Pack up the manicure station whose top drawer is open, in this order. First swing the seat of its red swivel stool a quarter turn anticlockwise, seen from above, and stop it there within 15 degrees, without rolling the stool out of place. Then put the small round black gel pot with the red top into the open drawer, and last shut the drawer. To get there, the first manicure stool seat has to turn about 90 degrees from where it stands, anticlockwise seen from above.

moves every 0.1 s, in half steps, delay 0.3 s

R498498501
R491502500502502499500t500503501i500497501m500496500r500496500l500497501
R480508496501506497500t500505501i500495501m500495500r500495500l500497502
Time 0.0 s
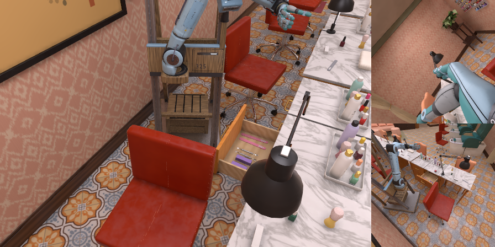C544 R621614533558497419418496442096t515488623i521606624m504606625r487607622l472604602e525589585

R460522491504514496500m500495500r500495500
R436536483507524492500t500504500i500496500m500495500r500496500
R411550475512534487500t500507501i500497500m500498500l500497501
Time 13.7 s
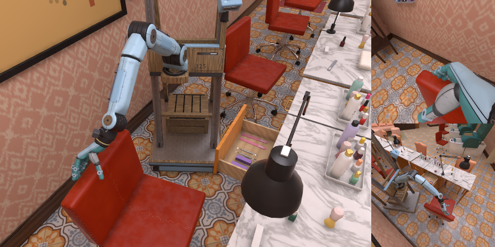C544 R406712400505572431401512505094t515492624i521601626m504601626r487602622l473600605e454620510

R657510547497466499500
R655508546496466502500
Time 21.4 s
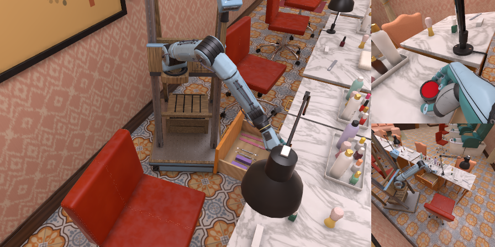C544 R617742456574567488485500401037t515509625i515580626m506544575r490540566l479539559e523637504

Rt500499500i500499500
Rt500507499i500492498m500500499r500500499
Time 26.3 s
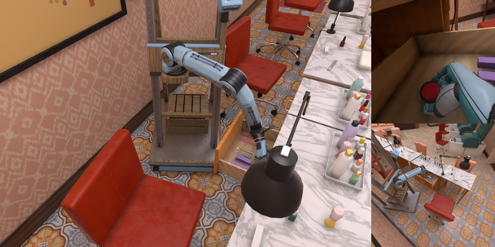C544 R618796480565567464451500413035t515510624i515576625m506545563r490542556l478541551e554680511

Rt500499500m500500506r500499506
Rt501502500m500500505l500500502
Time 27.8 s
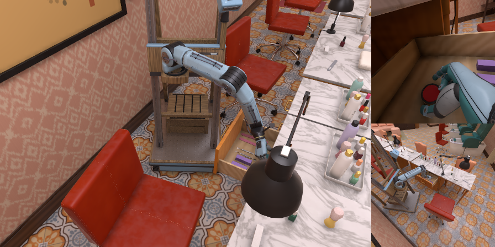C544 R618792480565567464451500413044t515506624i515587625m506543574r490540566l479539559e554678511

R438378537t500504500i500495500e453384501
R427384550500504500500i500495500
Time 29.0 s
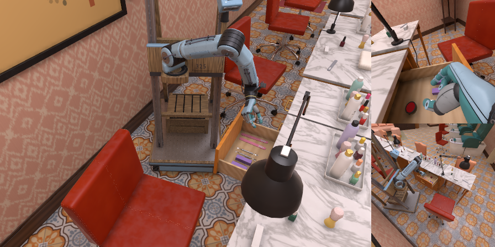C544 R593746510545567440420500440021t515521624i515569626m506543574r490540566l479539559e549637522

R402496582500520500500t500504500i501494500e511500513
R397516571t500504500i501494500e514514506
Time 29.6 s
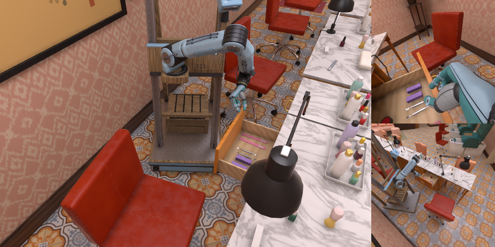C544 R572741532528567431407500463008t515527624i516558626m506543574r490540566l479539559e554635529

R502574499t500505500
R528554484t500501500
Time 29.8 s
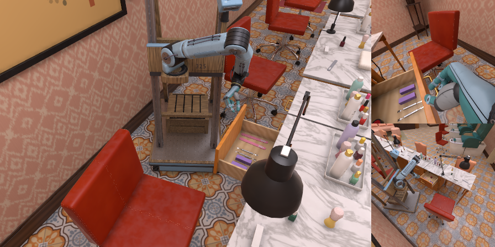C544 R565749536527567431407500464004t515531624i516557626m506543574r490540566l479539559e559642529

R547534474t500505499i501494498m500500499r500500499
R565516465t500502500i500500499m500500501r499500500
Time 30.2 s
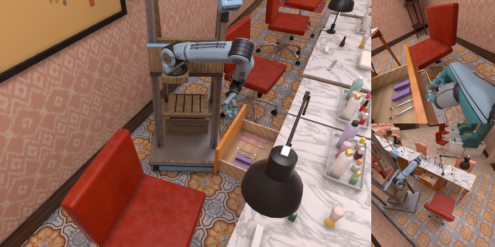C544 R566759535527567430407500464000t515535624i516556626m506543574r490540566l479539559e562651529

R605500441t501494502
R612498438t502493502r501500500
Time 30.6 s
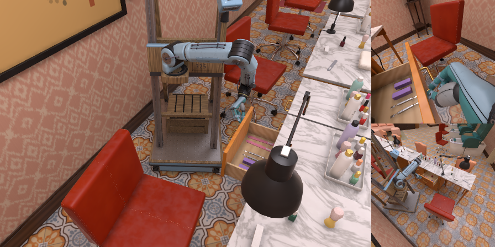C544 R582760526526567430406500465000t514542623i516556626m506543575r489540566l478539559e563652528

R614496437t502490503
R608496439t501490503
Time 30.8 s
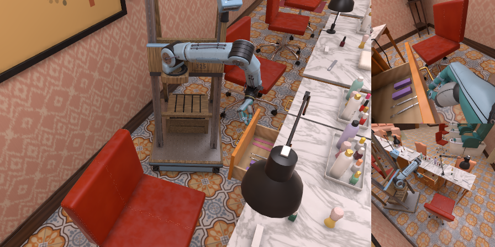C544 R589760522526567430406500465000t514542623i516556626m506543575r490540566l478539559e563653528

R600496446t501490503
R586498453t501490502
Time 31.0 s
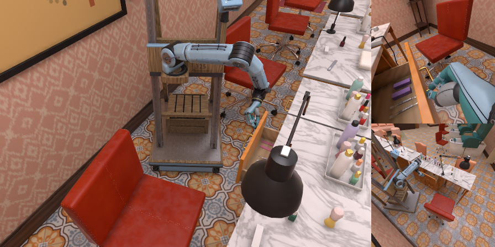C544 R599760517526567430406500465000t515541624i516556626m506543575r490540566l478539559e563655528

R573498462t501491502
R556498470t501492501
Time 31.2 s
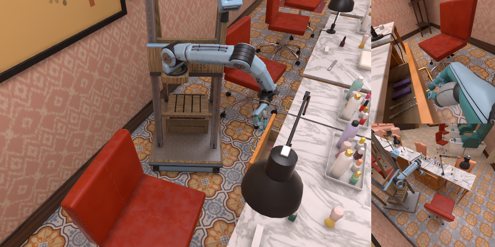C544 R610760511526567430406500465000t515539625i516556625m506543575r490540566l479539559e566658529

R546496475
R531498482t500498500
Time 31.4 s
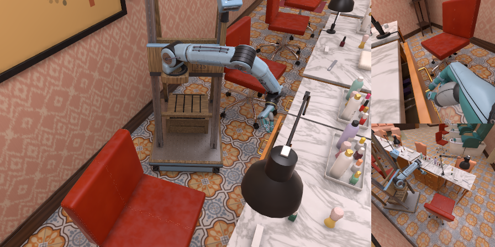C544 R615760508526567430406500465000t515537625i516556625m506543575r490540566l479539559e566660530

R521498488t501502500
hold
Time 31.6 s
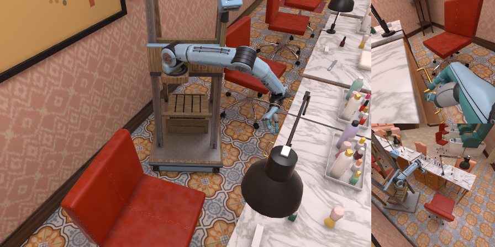C544 R620760505526567431406500465003t516532626i516556625m506543575r490540566l479539559e568662531

Rt505495502
Rt507492502
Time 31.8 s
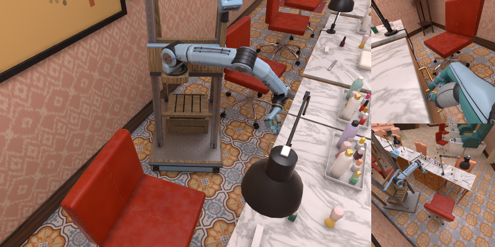C544 R623760504526567431407500464000t511540623i516556625m506543575r490540566l479539559e569664531

Rt508490503
Rt509489503
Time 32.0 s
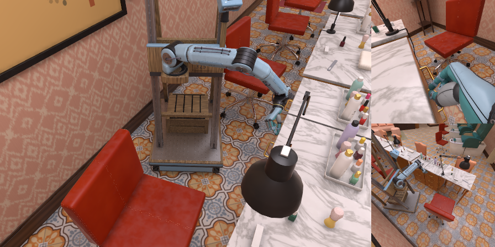C544 R623760504526567431407500464000t510543623i516556625m506543575r490540566l479539559e569664532

Rt510488504
R496496497t510483504i499504500
R492494502t511478503i499507500
R479488508t512472502i499510500
R465480520t512468501i499511500
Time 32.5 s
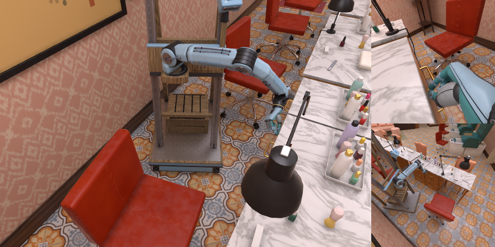C544 R623760504527567431407500464000t511543622i516556625m506543575r490540566l479539559e569664532

R450466529t511465500i499512500
R437452536t509466498i500512500
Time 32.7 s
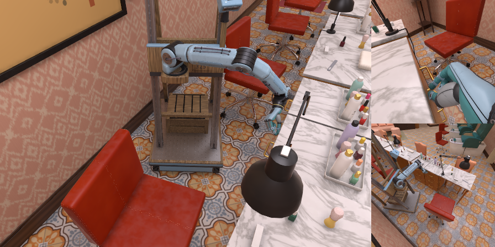C544 R622760504526567431407500464000t512540623i516559625m506543575r490540566l479539559e569664531

R432438538t506472496i500511500
R428426540t498490499i500511500
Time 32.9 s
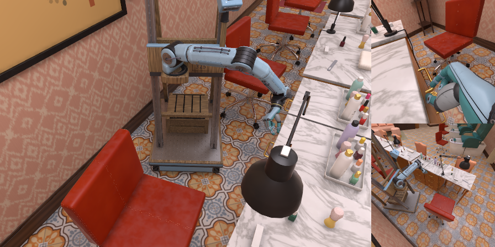C544 R620759505526567431407500464011t517528623i515566625m506543575r490540566l479539559e568662531

R432422538t492506502i500511500
R436424534t491508503i500511500
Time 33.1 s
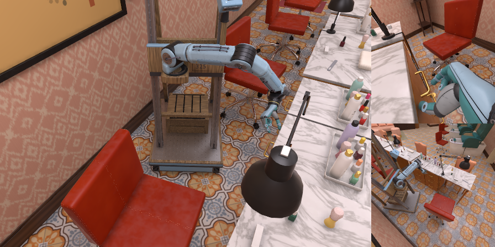C544 R616756508527567431407500464038t524505624i515573625m506543575r490540566l479539559e566657530

R450436529t494503502i500511500e466442499
R463452521t497495501i500511500
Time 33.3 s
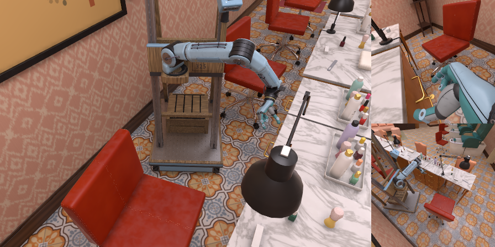C544 R610750511527567431407500464054t525493621i515580625m506543575r490540566l479539559e563650530

R478470513t499493500i500509500
R488484508
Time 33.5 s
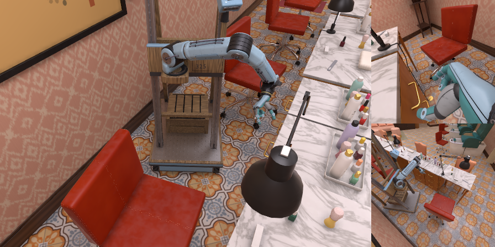C544 R605744514527567431407500464051t518500624i515588626m506543575r490540566l479539559e560643530

hold
hold
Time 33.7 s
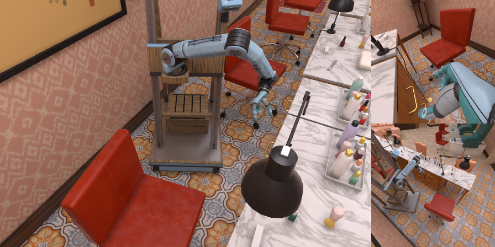C544 R600739516527567431407500464059t515496625i515597626m506543575r490540566l479539559e556638530

R498498501
hold
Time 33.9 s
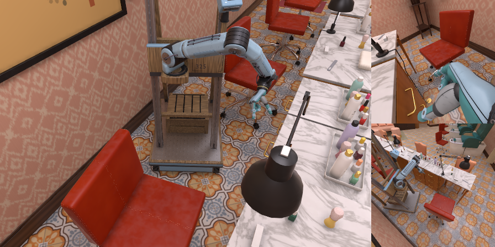C544 R600738517527567431407500464063t515494624i515600625m506543575r490540566l479539559e556638530

hold
hold
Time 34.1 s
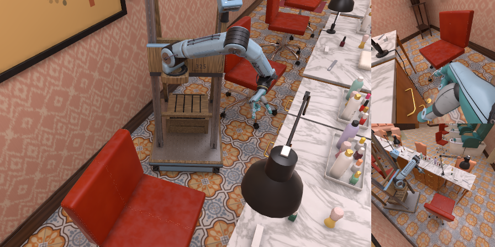C544 R600738517527567430407500464064t515493624i515600625m506543575r490540566l479539559e556638530

hold
hold
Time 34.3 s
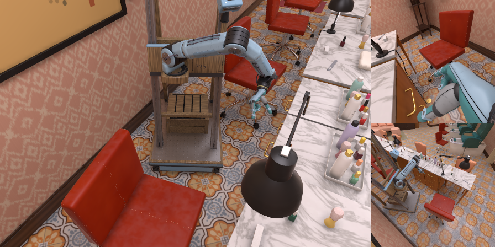C544 R600738517527567430407500464064t515493624i515600625m506543575r490540566l479539559e556638530

hold
hold
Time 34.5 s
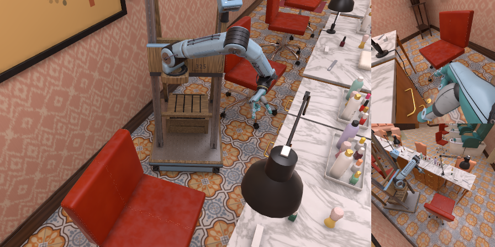C544 R599738517527567430407500464064t515493624i515600625m506543575r490540566l479539559e556638530

hold
hold
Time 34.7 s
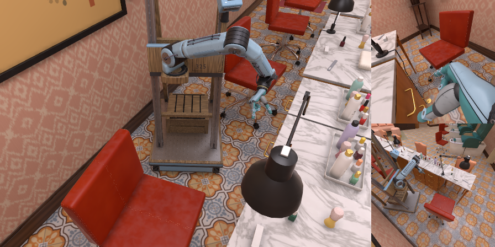C544 R599738517527567430407500464064t515493624i515600625m506543575r490540566l479539559e556638530

done
